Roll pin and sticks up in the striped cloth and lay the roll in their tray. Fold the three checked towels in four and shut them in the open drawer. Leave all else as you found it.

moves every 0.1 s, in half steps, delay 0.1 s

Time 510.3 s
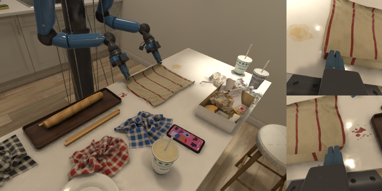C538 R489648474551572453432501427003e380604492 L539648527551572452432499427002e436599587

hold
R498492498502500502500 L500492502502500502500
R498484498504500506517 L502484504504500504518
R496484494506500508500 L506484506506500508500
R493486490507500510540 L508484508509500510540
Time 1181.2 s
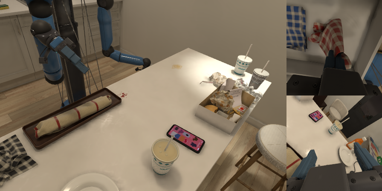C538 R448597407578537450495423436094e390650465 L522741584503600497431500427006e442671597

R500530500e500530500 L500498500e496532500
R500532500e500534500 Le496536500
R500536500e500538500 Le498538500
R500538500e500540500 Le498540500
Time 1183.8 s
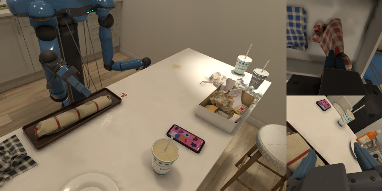C538 R448626407578537450495423436094e390678464 L522738584503600497431500427006e444700596

R500466500e500466502 L498466500e498466500
R500460500e500460500 L500460500e500460500
R500454500e502456498 L500454500e502458500
R500448500e504452494 L500448500e502458500
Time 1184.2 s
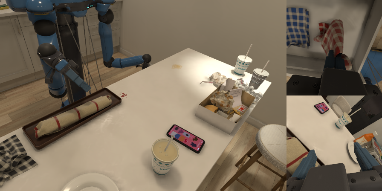C538 R448617407578537450495423436094e390670464 L522729584503600497431500427006e444691596

R500448500e504452494 L500448500e502458500
R498454500e500458498 L500456500e500458500
R498458500e500460500 L500458500e500458500
R500458500e500460500 L500458500e500460500
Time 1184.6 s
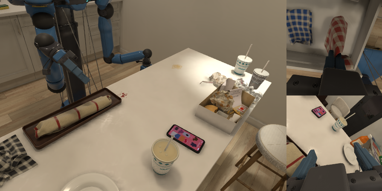C538 R448608407578537450495423436094e391662463 L522720583503600497431500427006e444684596

R500462500e500462502 L500460500e500460500
R500462500e500462502 L500462500e500460500
R500458500e500460500 L500458500e500460500
R500458500e500460500 L500458500e500460500
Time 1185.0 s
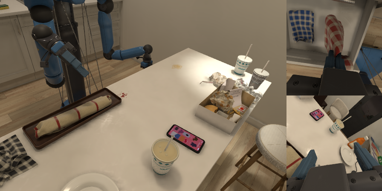C538 R448598407578537450495423436094e391651463 L522710583503600497431500427006e444673596

R500462502e500462502 L500462500e498460500
R500458502e500460500 L500460500e500460500
R500458500e500460500 L500460502e500460500
R498460500e500460502 L500460502e500460500
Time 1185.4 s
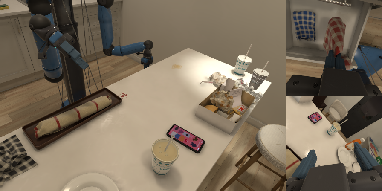C538 R448589408578537450495423436094e391642463 L522701584503600497431500427006e444664596

R498462500e498462502 L500462500e498460500
R500458500e500460500 L500458500e500460500
R500458500e500460500 L498458500e500460500
R500460500e500460502 L500460500e500460500
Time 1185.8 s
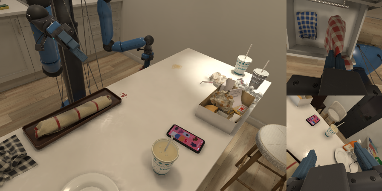C538 R448580407578537450495423436094e391633463 L522692584503600497431500427006e444655596

R500458500e500460500 L500458500e500460500
R500460500e500460500 L500458500e500460500
R500462500e500462502 L500460500e500460500
R498460500e500460500 L500460500e500460500
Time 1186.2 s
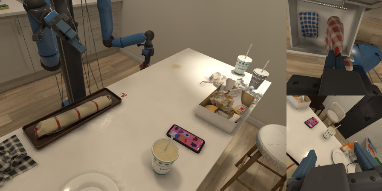C538 R448571407578537450495423436094e391624463 L522683584503600497431500427006e444646596

R498460500e500460500 L500460500e500460500
R500458500e500460500 L500460500e500460500
R500460502e500460500 L500460500e500460500
R500460502e500460500 L500460500e500460500
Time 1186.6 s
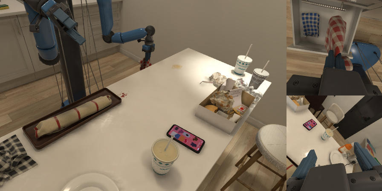C538 R448562407578537450495423436094e391615463 L522674584503600497431500427006e444637596

R500460500e500462502 L500460500e498460500
R500458500e500460500 L500458500e498460500
R500460500e500460500 L498460500e498460500
R500460500e500460502 L498460500e498460500
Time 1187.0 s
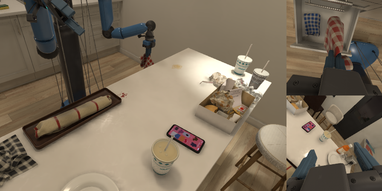C538 R448553407578537450495423436094e391606463 L522666583503600497431500427006e444629596

R500458500e500460500 L500458500e500460500
R498458500e500460500 L500458500e500460500
R498460500e500460502 L500460500e500460500
R500464500e498464504 L500466500e498460500
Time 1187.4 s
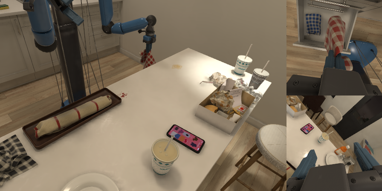C538 R448544407578537450495423436094e391597463 L522657583503600497431500427006e444620596

R500470500e496468508 L500472502e496460500
R500478502e496476508 L500478502e496468500
R500486502e498486504 L500484500e498482500
R500492500
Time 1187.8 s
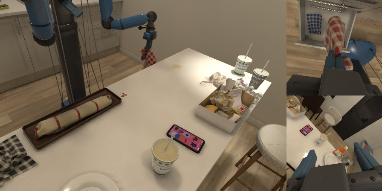C538 R448540408578537450495423436094e390592465 L522652584503600497431500427006e444613596

L500496500
hold
hold
hold
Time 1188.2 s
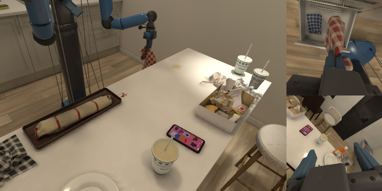C538 R448539407578537450495423436094e390591464 L522652584503600497431500427006e444613596

hold
hold
hold
hold
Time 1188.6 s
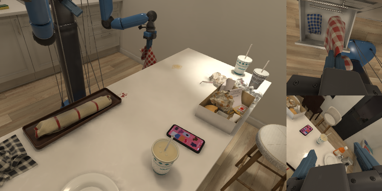C538 R448539407578537450495423436094e390591464 L522651584503600497431500427006e444613596

hold
hold
hold
hold
hold
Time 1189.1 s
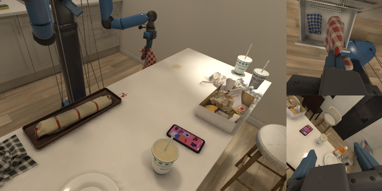C538 R448539407578537450495423436094e390591464 L522651584503600497431500427006e444613596

hold
hold
hold
hold
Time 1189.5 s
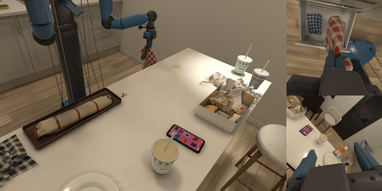C538 R448539407578537450495423436094e390591464 L522651584503600497431500427006e444613596

L500496502
R500504502500498502500 L510488507500500496500
R502510502 L523478517501500490500
R502516502502496504500 L535464526501500484500
R502520504502494508500 L544452532501502478500
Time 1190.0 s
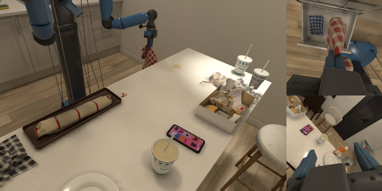C538 R449541408578538451497423436094e390592465 L525648586508600497431503427006e445613596

R502520504502494508500 L548446533503502478500
R504522504502494506500 L546444532503502478500
R504522504502492506500 L544442528503500478500
R504522504502492508500 L541440526503500478500
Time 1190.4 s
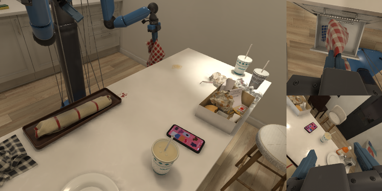C538 R449546408578543456504425434094e389593466 L535636593524597498432516428006e449612597

R504520502502494508500 L539438524503500478500
R504520504502494506500 L537436522501500478500
R502522504502494506500 L535432522501500478500
R502522504502494508500 L535430524503500480500
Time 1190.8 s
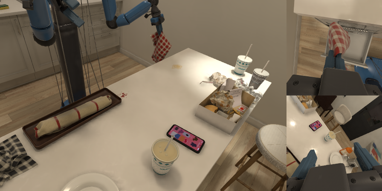C538 R450550409578548460512426434094e389593466 L544622598540592499436528429005e454612597

R504522504502494508500 L535428522503498480500
R504522504502494508500 L533428516503498480500
R504524502502494506500 L529430510501500480500
R502522502502492506500 L526428505501500480500
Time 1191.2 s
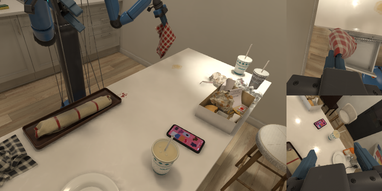C538 R451555410577553465519428433094e389594467 L552607602554584501441538429005e462610598

R502522504502492508500 L522430495501500482500
R502522504502494508500 L521430485497502484500
R502522504502494506500 L525428475495502486500
R504522504502494506500 L530428464495502488500
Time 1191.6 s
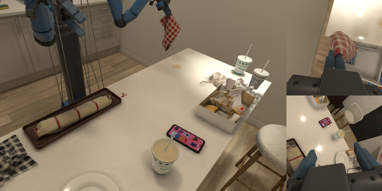C538 R452561410576558470526431433094e389594467 L557591601564577500446545429005e471608598

R504522504504494506500 L534436458495504488500
R504522504504492504500 L534448454495504488500
R502522502504492504500 L527464452493504490500
R502522502504494504500 L521480449492506494500
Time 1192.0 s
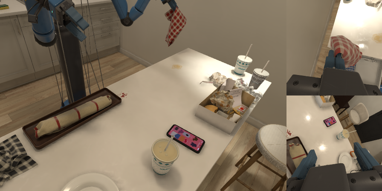C538 R453566411575561476533434433094e389594468 L564578591571571496449547428005e480604595

R502522504504494504500 L513488441490508499500
R502522506504492504500 L504490434490508501500
R504522504502492504500 L498494426490508503500
R504522502502494504500 L492496418490508503500
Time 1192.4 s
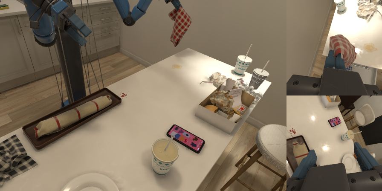C538 R454571412574564482538437433094e389595469 L566576578571570487445542428005e483602590

R502524504504492506500 L485496415490508501500
R502522504504492506500 L483496415490508501500
R502522504504494504500 L479496417490508503500
R502522504504494504500 L478496421490508503500
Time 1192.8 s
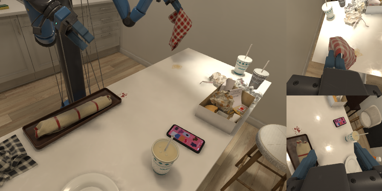C538 R454576413573567488544440433094e389595469 L563575559569569478441537428005e482602583

R502522504504492504500 L478498425490508505500
R504522504504492504500 L476498429490508505500
R502524504504494504500 L474500431492508506500
R502524506502494506500 L472500431492508506500
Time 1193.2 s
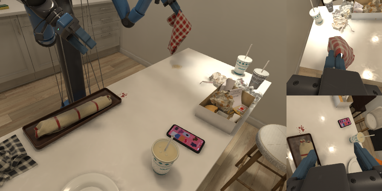C538 R455581413571570494549444434094e389595469 L558575542565570470436530429005e481601577

R502522504502492506500 L470500430492508506500
R502522504504492504500 L468502430492508506500
R502522504504492504500 L466502432492508506500
R502524504504494504500 L466502432492508506500
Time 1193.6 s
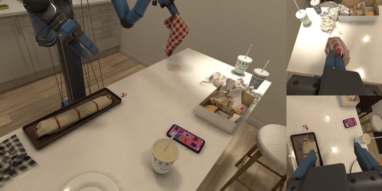C538 R456587414569572500555447435094e389595470 L552575527560571462430523432005e479600571

R502522504504494504500 L462502432492508506500
R502522504504492504500 L460504436492506506500
R502516504502494504500 L467504450494506504500
R502512502 L476502465496504504500
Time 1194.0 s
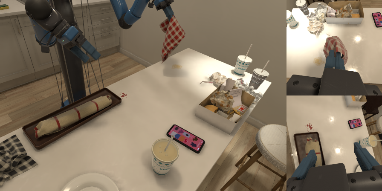C538 R456591415567574505560450437094e389595470 L545576514555571456427516434002e477600567

R500506502500498502500 L487502483496502502500
L496500494498502500497
hold
L500498502
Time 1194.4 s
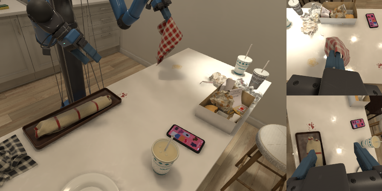C538 R457593415566575507562452438094e390595470 L541576509553571454425514436002e476600566

hold
hold
hold
hold
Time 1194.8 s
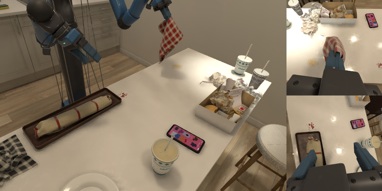C538 R457593415566575507562452438094e390595470 L541576509553571454425514436002e476600566

hold
hold
hold
hold
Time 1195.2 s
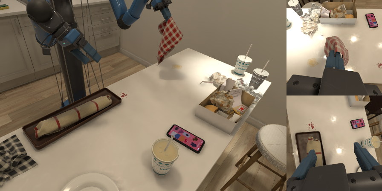C538 R457593415566575507562452438094e390595470 L541576509553571454425514436002e476600566

hold
hold
hold
hold
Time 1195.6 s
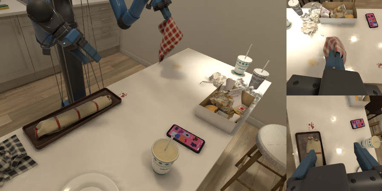C538 R457593415566575507562452438094e390595470 L541576509553571454425514436002e476600566

hold
hold
hold
hold
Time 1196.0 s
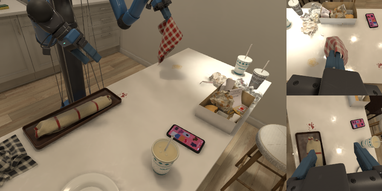C538 R457593415566575507562452438094e390595470 L541576509553571454425514436002e476600566

hold
hold
hold
hold
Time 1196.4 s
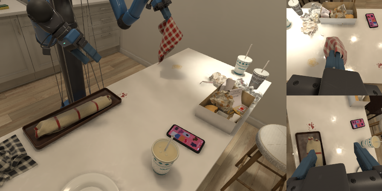C538 R457593415566575507562452438094e390595470 L541576509553571454425514436002e476600566

hold
hold
hold
hold
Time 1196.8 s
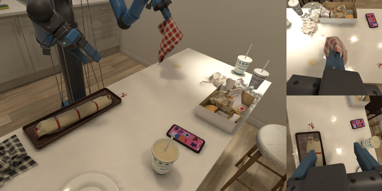C538 R457593415566575507562452438094e390595470 L541576509553571454425514436002e476600566

hold
hold
hold
hold
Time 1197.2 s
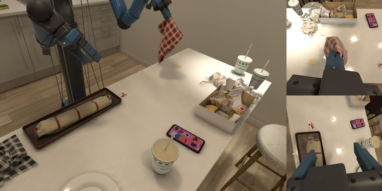C538 R457593415566575507562452438094e390595470 L541576509553571454425514436002e476600566

hold
hold
R500502500 L508508508500500502500
R500506500502500502500 L517518515502500506500
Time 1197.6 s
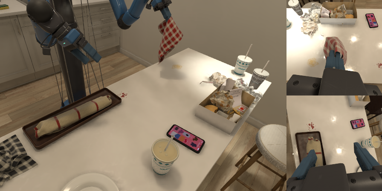C538 R457593415566575507562452438094e390595470 L542576509553571454425514436002e476600566

R500510502 L523528523502500508500
R500512502502500504500 L525534523502498508500
R498514500502500504500 L521540519503498510500
R498512500502500504500 L513540511505500510500
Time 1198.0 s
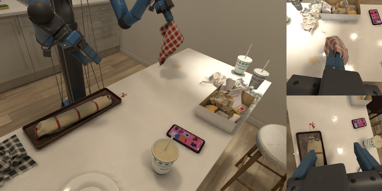C538 R457595415564576508562454437094e390595470 L546582513549575455424511435002e477600569

R498514500502500504500 L502540502507498510500
R498514500502500504500 L494542492507498512500
R498512500502500504500 L485542487507496512500
R500512500502500504500 L481542481507496512500
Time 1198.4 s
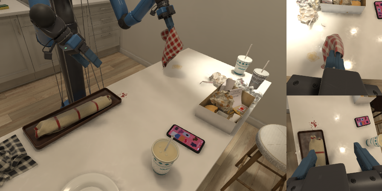C538 R456598415562578509564457436094e390596470 L547593513542581460424507435002e476601570

R500512500500500504500 L477542475509496512500
R498514502500500504500 L475542473509498512500
R498514502502500504500 L470540470507498512500
R498512500502500504500 L466538466507498512500
